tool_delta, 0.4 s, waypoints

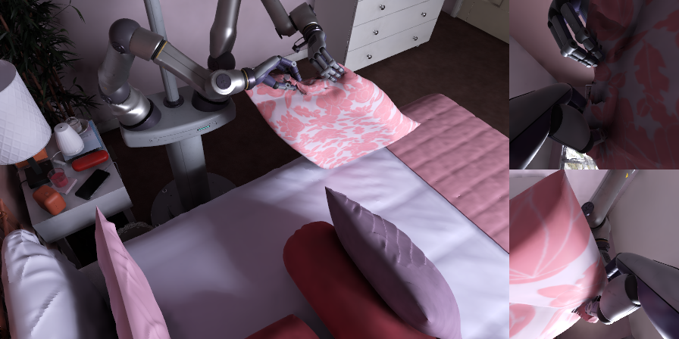R 117 722 967, 85 53 -4, 35 -51 78, 7, tips 13 37 137, 23 59 137, 6 61 138, -12 58 133. L 254 719 996, 68 52 -52, 39 34 86, 8, tips 24 -39 137, 24 -66 139, 6 -61 137, -13 -63 132. Camera 1264, 0 77 64, 100 1 0

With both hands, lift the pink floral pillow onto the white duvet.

R521410484509502507493t507534486i499485494m500490495r501497499 L575434532516515522492t497470487i498521491m500507496r500500500
